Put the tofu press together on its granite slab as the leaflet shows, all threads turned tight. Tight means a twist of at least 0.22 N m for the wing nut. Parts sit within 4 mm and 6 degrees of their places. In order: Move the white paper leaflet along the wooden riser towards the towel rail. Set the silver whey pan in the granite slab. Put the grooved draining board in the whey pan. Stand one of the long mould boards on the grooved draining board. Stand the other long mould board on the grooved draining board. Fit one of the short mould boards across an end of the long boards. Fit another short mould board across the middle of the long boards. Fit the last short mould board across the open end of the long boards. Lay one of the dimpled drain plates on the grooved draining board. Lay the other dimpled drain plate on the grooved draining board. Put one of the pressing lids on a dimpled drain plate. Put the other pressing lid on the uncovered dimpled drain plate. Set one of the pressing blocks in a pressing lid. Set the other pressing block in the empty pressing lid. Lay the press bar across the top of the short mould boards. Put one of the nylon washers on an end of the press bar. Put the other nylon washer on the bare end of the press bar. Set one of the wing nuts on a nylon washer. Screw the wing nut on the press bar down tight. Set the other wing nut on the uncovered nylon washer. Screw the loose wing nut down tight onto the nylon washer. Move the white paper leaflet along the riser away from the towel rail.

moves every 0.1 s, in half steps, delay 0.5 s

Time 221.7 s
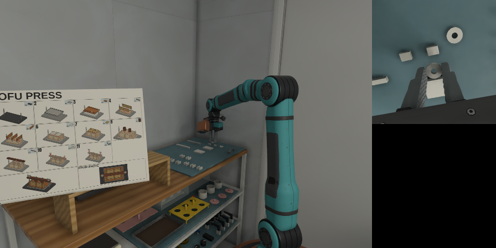C513 R540608613501600501577500436023

R394468408
R394468408
R396470410
R396470410
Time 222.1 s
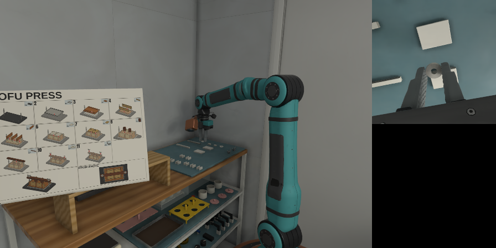C513 R523602597501600501577500436023

R396470410
R393470410
R393470410
R393470410
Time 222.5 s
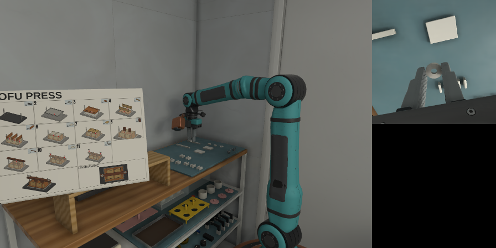C513 R508598584501600501577500436023

R394470408
R394470408
R396470407
R396472410
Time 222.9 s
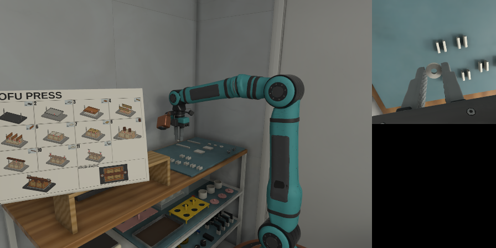C513 R487592567501600501577500436023

R396472410
R396472410
R396474407
R396472407
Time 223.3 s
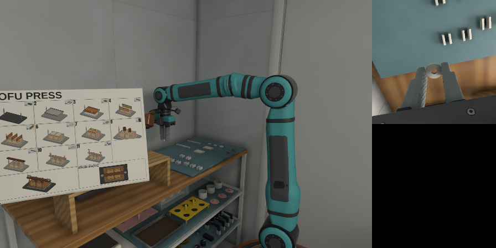C513 R470587551501600501577500436023

R398472406
R397472409
R399474407
R399476407
